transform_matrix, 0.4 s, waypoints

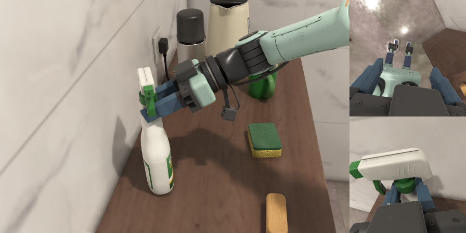R 186 -673 194, 83 -40 -39, -43 -90 0, 33. L 294 -46 256, 0 0 -100, 0 -100 0, 94. Camera 428 -178 564, -42 -70 -58, -83 55 -7
right matrix: 0.348 -0.433 0.831 0.186 -0.169 -0.901 -0.399 -0.673 0.922 -0.002 -0.387 0.194; gripper: 0.033
left matrix: 1.000 0.000 0.000 0.294 0.000 -1.000 0.001 -0.046 0.000 -0.001 -1.000 0.256; gripper: 0.094

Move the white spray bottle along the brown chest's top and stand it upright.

right matrix: 0.337 -0.433 0.836 0.164 -0.163 -0.902 -0.401 -0.682 0.927 -0.001 -0.375 0.218; gripper: 0.000
left matrix: 1.000 0.000 0.000 0.294 0.000 -1.000 0.000 -0.045 0.000 0.000 -1.000 0.257
